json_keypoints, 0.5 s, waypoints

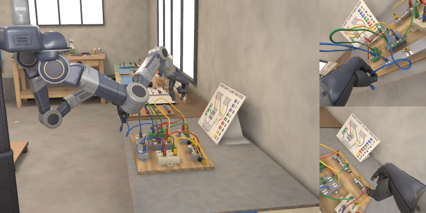R 666 -123 1162, 1 7 -100, 99 -11 0, 14, tips 15 26 124, 15 67 125, 6 43 74, -10 40 66, -22 39 59. L 544 201 991, 3 13 -99, -98 21 0, 0, tips 15 -42 125, 21 -50 126, 6 -45 63, -10 -43 56, -22 -41 51. Base. Camera -258 -1426 1524, 52 82 -25, 84 -54 -1
{"right": {"points": [665.0, -132.0, 1282.1, 649.1, -121.6, 1162.4, 682.7, -125.4, 1162.4], "thumb": [14.9, 26.5, 124.2], "index": [15.3, 67.3, 125.2], "middle": [6.1, 43.2, 74.2], "ring": [-9.5, 40.0, 66.1], "little": [-21.6, 38.7, 59.1]}, "left": {"points": [540.5, 185.7, 1110.2, 534.0, 203.1, 991.2, 553.6, 199.0, 991.3], "thumb": [14.7, -42.3, 125.3], "index": [20.8, -50.1, 125.5], "middle": [6.5, -44.7, 62.8], "ring": [-10.1, -43.1, 56.0], "little": [-21.7, -41.5, 51.1]}, "base": [0.0, 0.0, 0.000]}

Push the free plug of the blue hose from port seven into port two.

{"right": {"points": [665.5, -132.2, 1281.8, 649.4, -121.8, 1162.1, 683.4, -125.5, 1162.1], "thumb": [14.9, 25.9, 124.5], "index": [15.1, 67.1, 125.1], "middle": [5.7, 43.4, 73.5], "ring": [-9.6, 40.2, 65.5], "little": [-21.3, 38.9, 58.7]}, "left": {"points": [597.7, 241.6, 1092.6, 599.8, 274.0, 976.7, 618.4, 266.6, 976.7], "thumb": [16.5, -58.1, 119.8], "index": [19.5, -36.0, 119.8], "middle": [6.4, -44.6, 62.6], "ring": [-10.2, -43.3, 55.7], "little": [-21.1, -40.8, 51.2]}}
